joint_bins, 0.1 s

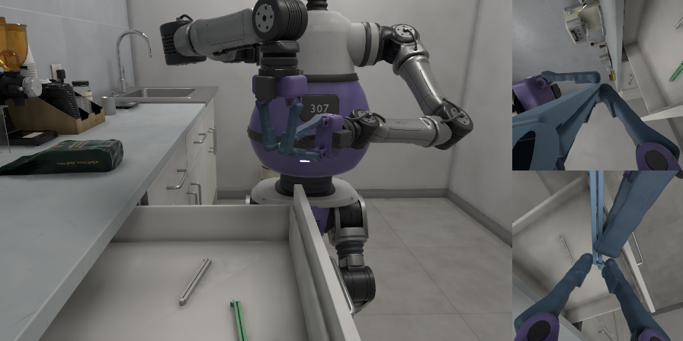R joints 90 20 -83 62 -93 96 -95, 616 -154 267, 0 0 -100, 68 74 0, 16. L joints 49 13 -67 88 -12 -15 -30, 589 -125 260, 64 -77 0, 0 0 -100, 9. Torso joints 238. Camera 1266 -204 431, -95 1 -31, 2 100 0

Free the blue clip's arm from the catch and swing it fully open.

128 131 128 131 128 128 135 0 128 128 128 128 128 128 128 0 128
